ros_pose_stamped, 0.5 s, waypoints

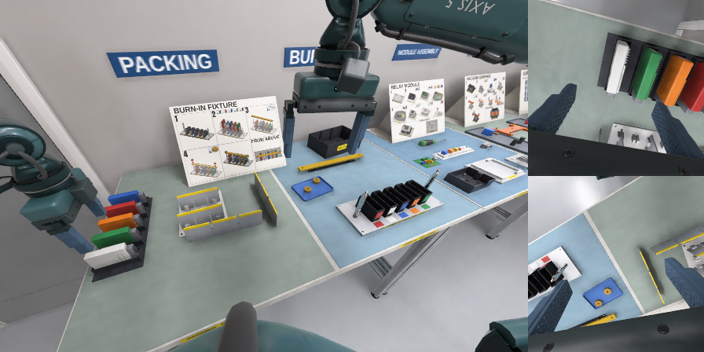R 403 -140 316, 0 0 -100, 0 100 0, 110. L 399 337 149, 0 -1 -100, 96 27 0, 90. Base. Camera 115 -8 486, 78 -8 -62, -10 -100 0
right_pose: {position: {x: 0.4035, y: -0.1404, z: 0.3156}, orientation: {x: 0.000, y: 1.000, z: 0.001, w: 0.001}}
right_gripper: {position: 0.1100}
left_pose: {position: {x: 0.3992, y: 0.3365, z: 0.1485}, orientation: {x: 0.606, y: 0.796, z: -0.004, w: 0.006}}
left_gripper: {position: 0.0896}
base: {forward: 0.0000, left: 0.0000, turn_left: 0.000}

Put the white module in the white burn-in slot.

right_pose: {position: {x: 0.4033, y: -0.1857, z: 0.3161}, orientation: {x: 0.001, y: 1.000, z: 0.000, w: 0.000}}
left_pose: {position: {x: 0.3991, y: 0.3364, z: 0.1011}, orientation: {x: 0.606, y: 0.795, z: -0.004, w: 0.007}}
left_gripper: {position: 0.0336}
